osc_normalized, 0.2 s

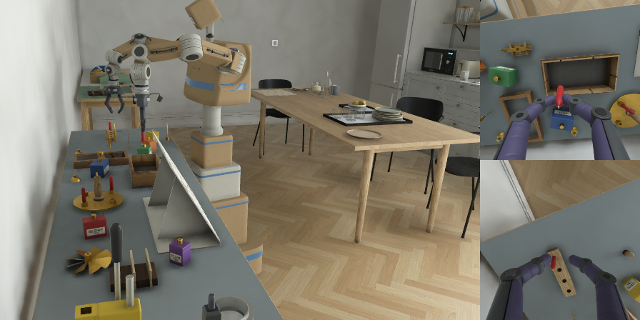R 425 -409 128, 0 0 -100, -82 57 0, 26, tips 0 -22 146, 0 21 146. L 487 329 203, 0 0 -100, 26 97 0, 7, tips 0 11 146, 0 -12 146. Base. Camera 1015 2086 653, -47 -82 -31, -87 49 3

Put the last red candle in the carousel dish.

[0.002, 0.004, 0.001, 0.000, 0.000, 0.000, 0.57, 0.000, 0.000, 0.000, 0.000, 0.000, 0.000, 0.002, 0.004, -0.003, 0.000, 0.000, 0.000, 1.00, 0.000, 0.000, 0.000, 0.000, 0.000, 0.000, -0.005, 0.011, 0.092]
